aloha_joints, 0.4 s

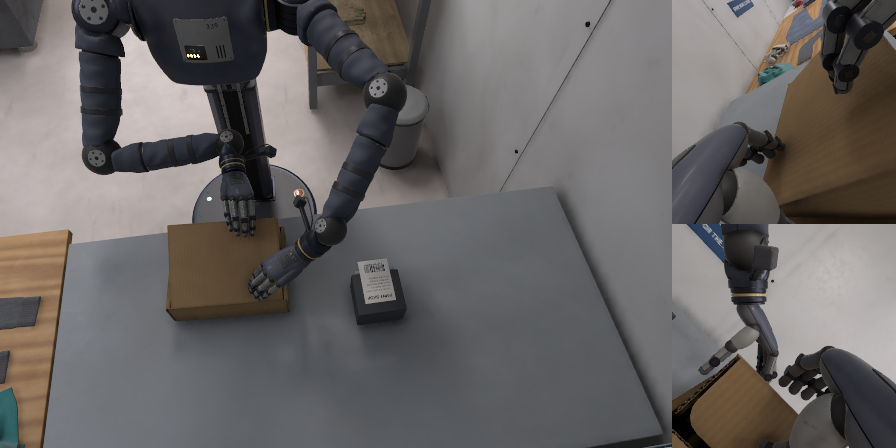R joints 45 13 -92 109 -36 -88 78, 493 67 152, 70 0 -71, 69 21 69, 58, tips 15 10 124, 21 83 125, 4 83 125, -13 83 121, -27 86 109. L joints 89 34 -123 72 -18 30 103, 611 122 102, 1 -22 -98, -42 89 -20, 93, tips 15 7 125, 21 -101 126, 4 -101 125, -13 -102 122, -28 -101 104. Torso joints 797. Base. Camera 1089 205 1196, -49 7 -87, 9 100 3
[1.550, 0.598, -2.145, 1.251, -0.307, 0.520, 1.799, 0.97, 0.015, 0.007, 0.125, 0.021, -0.101, 0.126, 0.004, -0.101, 0.125, -0.013, -0.102, 0.122, -0.028, -0.101, 0.104, 0.792, 0.226, -1.599, 1.900, -0.629, -1.544, 1.357, 0.60, 0.015, 0.010, 0.124, 0.021, 0.083, 0.125, 0.004, 0.083, 0.125, -0.013, 0.083, 0.121, -0.027, 0.086, 0.109, 0.797, 0.000, 0.000, 0.000]

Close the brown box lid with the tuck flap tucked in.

[1.545, 0.591, -2.150, 1.241, -0.310, 0.525, 1.798, 0.94, 0.015, 0.007, 0.125, 0.023, -0.095, 0.127, 0.004, -0.101, 0.125, -0.013, -0.101, 0.122, -0.027, -0.101, 0.104, 0.791, 0.226, -1.577, 1.890, -0.583, -1.528, 1.349, 0.44, 0.014, 0.016, 0.124, 0.021, 0.083, 0.125, 0.004, 0.083, 0.125, -0.013, 0.083, 0.121, -0.027, 0.086, 0.109, 0.797, 0.000, 0.000, 0.000]
